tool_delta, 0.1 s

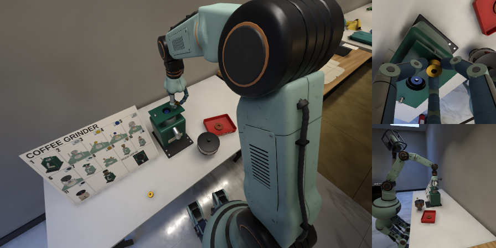R -45 456 466, 1 100 0, 69 0 -72, 23, tips 0 -19 146, 17 10 146, -17 9 146. Base. Head -22 53. Camera 1452, 0 80 60, 100 0 0

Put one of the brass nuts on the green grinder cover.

R500500500500500451510t500494500i505503500m495503500 B500500500
